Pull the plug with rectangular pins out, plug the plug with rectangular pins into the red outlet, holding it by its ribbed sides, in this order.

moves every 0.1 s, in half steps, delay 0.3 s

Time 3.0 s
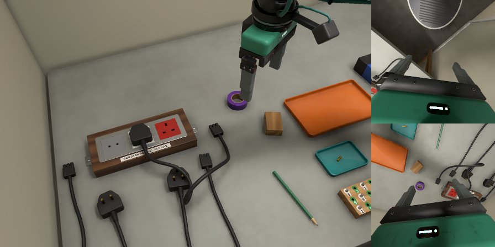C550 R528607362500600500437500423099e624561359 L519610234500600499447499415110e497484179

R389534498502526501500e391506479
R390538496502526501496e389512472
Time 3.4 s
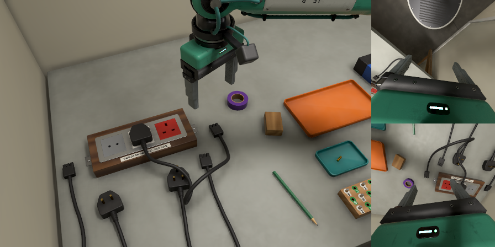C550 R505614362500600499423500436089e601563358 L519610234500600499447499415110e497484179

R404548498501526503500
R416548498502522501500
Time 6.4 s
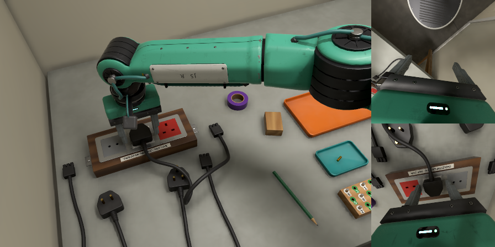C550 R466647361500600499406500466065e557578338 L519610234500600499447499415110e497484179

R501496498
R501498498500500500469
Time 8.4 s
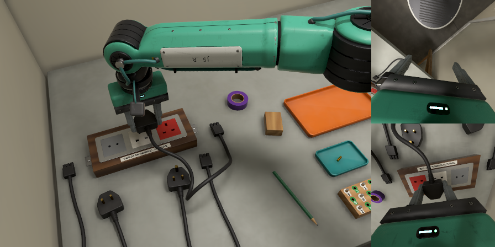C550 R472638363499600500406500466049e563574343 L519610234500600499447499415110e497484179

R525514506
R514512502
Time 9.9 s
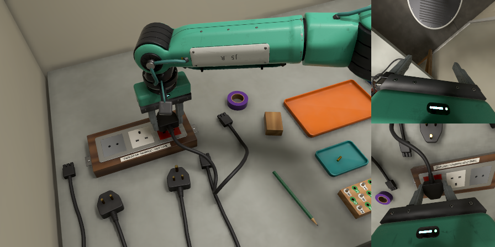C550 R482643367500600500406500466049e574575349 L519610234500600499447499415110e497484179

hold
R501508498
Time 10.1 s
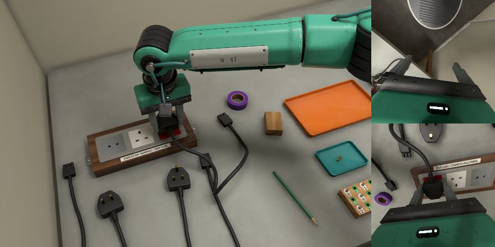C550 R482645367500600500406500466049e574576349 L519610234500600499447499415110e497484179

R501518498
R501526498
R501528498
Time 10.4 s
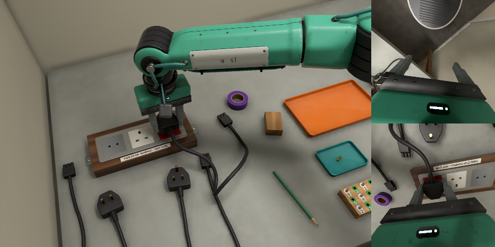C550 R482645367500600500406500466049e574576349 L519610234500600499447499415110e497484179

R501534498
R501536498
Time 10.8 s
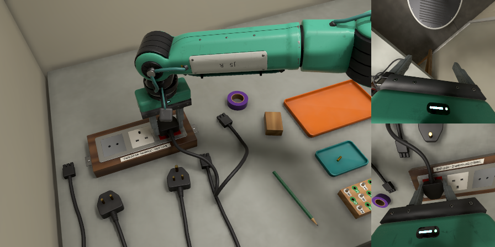C550 R482648367500600501406500466049e573578348 L520610234500600499447499415110e497484179

hold
hold
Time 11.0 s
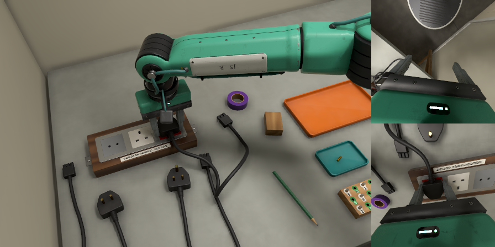C550 R482649367500600501406500466049e573578348 L520610234500600499447499415110e497484179

R501514498
R501502498
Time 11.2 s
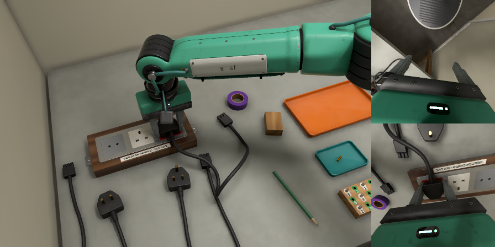C550 R482649367500600500406500466049e573579348 L519610234500600499447499415110e497485179

R501496498
R501490498
hold
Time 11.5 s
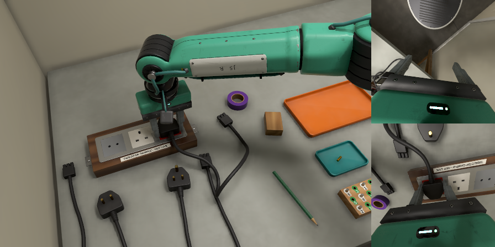C550 R482649367500600500406500466049e573579348 L519610234500600499447499415110e497485179

hold
R501490498500500500515 L501498496
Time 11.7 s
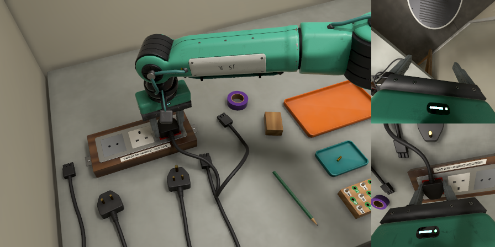C550 R482649367500600500406500466049e573578348 L519610234500600499447499415110e497485179

hold
hold
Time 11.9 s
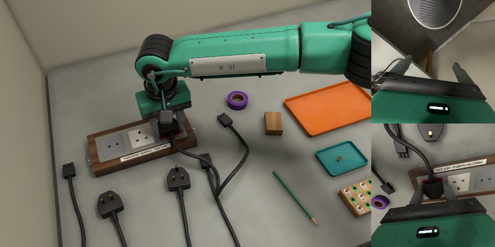C550 R482649367501600500406500466049e573578349 L519610234500600499447499415110e497485179

R501498496
R501488496
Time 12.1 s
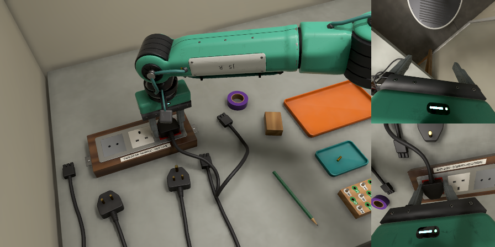C550 R482648367500600500406500466063e573578349 L519610234500600499447499415110e497484178

R501468496
R501438498501500503514
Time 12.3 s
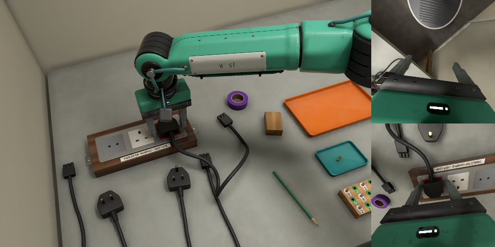C550 R482648367500600500406500466064e573578349 L519610234500600499447499415110e497484179

R501414496
R501408496500500500500
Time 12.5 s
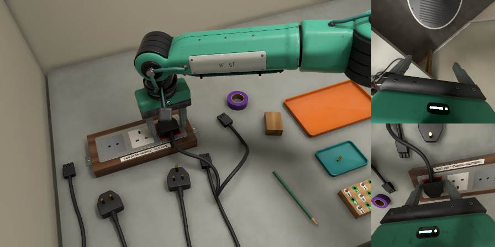C550 R482647367501600500406500466064e573578349 L519610234500600499447499415110e497484179

R501420496
R501446498
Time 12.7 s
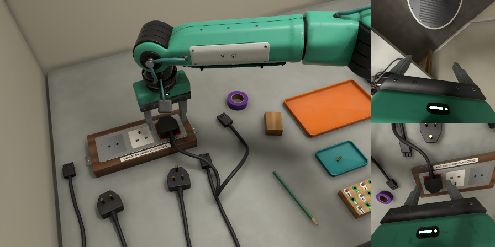C550 R482640367500600500406500466077e574575349 L519610234500600499447499415110e497484179

R501474498
hold
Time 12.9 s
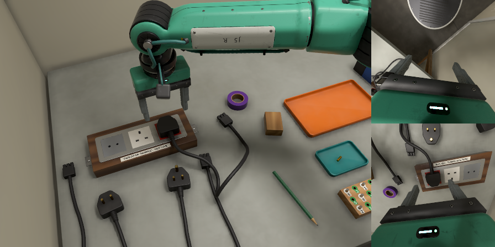C550 R482630367500600500406500466078e575571350 L519610234500600499447499415110e497484179

hold
hold
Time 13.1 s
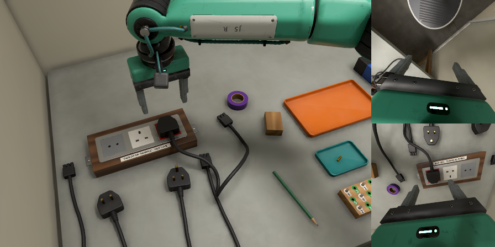C550 R482626367500600500406500466078e575568350 L519610234500600499447499415110e497484179

hold
hold
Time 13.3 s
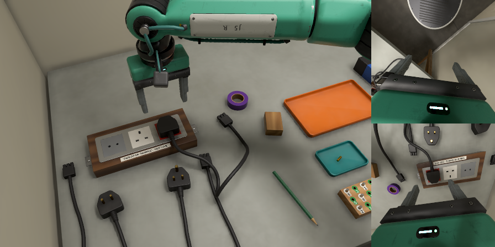C550 R482626367500600500406500466078e575568350 L519610234500600499447499415110e497484179

hold
hold
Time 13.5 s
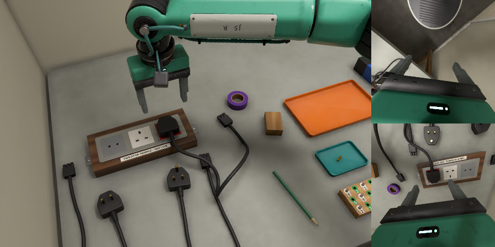C550 R482626367500600500406500466078e575568350 L519610234500600499447499415110e497484179

hold
hold
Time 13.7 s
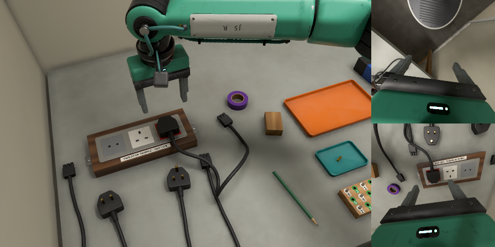C550 R482626367500600500406500466078e575568350 L519610234500600499447499415110e497484179

hold
hold
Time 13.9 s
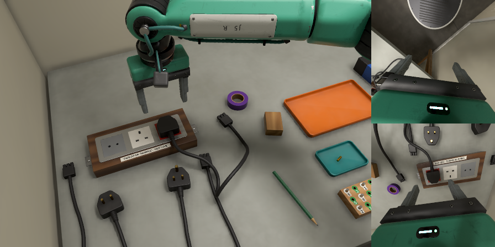C550 R482626367500600500406500466078e575568350 L519610234500600499447499415110e497484179

done
